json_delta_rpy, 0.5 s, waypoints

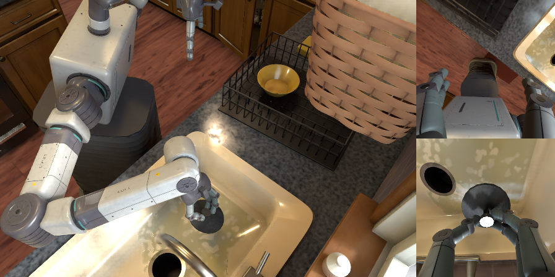R 499 -475 174, 27 -19 -94, 57 82 -1, 17, tips 0 -17 145, 12 17 146, -12 17 146. L 413 -38 430, 0 0 -100, 0 -100 0, 126, tips 0 75 145, 12 -74 147, -12 -74 147. Camera 551 -827 1050, -7 57 -82, 99 12 0

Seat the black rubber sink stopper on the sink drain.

{"right": {"position": {"x": -84.6, "y": -68.7, "z": -66.7}, "rotation": {"roll": 0.1, "pitch": 0.0, "yaw": -0.5}, "grip": 0.01, "thumb": {"thumb_x": 0.0, "thumb_y": 8.0, "thumb_z": -3.2}, "index": {"index_x": 0.0, "index_y": -6.4, "index_z": -1.9}, "middle": {"middle_x": 0.0, "middle_y": -7.0, "middle_z": -2.3}}, "left": {"position": {"x": -0.2, "y": 0.1, "z": 0.1}, "rotation": {"roll": 0.0, "pitch": -0.1, "yaw": 0.0}}}
